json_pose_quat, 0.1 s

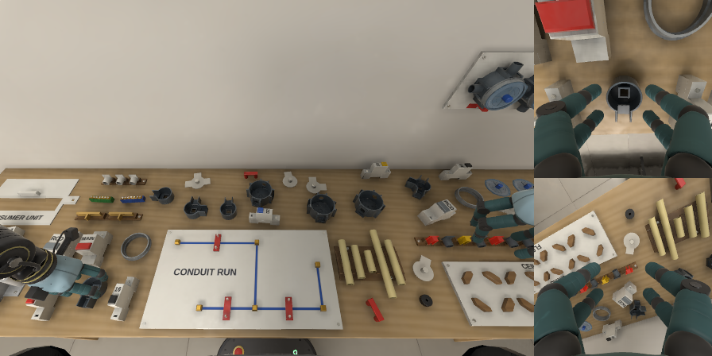R 303 -438 1070, 0 0 -100, 43 90 -1, 52, tips 19 -34 131, 19 34 131, -19 34 131, -19 -34 131. L 259 430 896, 0 0 -100, -6 -100 0, 51, tips 19 34 131, 19 -33 131, -19 -33 131, -19 34 131. Base. Head 0 52. Camera 126 0 1477, 61 0 -79, 0 -100 0
{"right": {"position": [0.303, -0.438, 1.070], "rotation": [0.002, -0.218, -0.976, 0.002], "gripper": 0.052, "thumb": [0.019, -0.034, 0.131], "index": [0.019, 0.034, 0.131], "middle": [-0.019, 0.034, 0.131], "ring": [-0.019, -0.034, 0.131]}, "left": {"position": [0.259, 0.430, 0.896], "rotation": [0.000, 1.000, -0.030, 0.002], "gripper": 0.051, "thumb": [0.019, 0.034, 0.131], "index": [0.019, -0.033, 0.131], "middle": [-0.019, -0.033, 0.131], "ring": [-0.019, 0.034, 0.131]}, "base": [0.000, 0.000, 0.000], "head": [-0.001, 0.909]}

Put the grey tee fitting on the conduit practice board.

{"right": {"rotation": [0.001, -0.218, -0.976, 0.002], "middle": [-0.019, 0.034, 0.132]}, "left": {"position": [0.258, 0.430, 0.873], "rotation": [0.000, 1.000, -0.031, 0.003], "ring": [-0.019, 0.034, 0.132]}}
